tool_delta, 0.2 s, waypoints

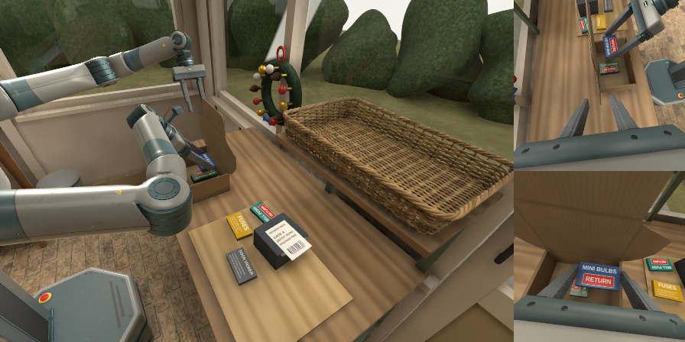R -180 509 724, 55 76 33, 51 0 -86, 98. L -239 405 955, 22 91 -36, -85 -1 -53, 50. Base. Camera 642, 2 61 79, 100 -3 0

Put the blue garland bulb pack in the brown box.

R504474504500500501496 L500500500500500500500 B500500500
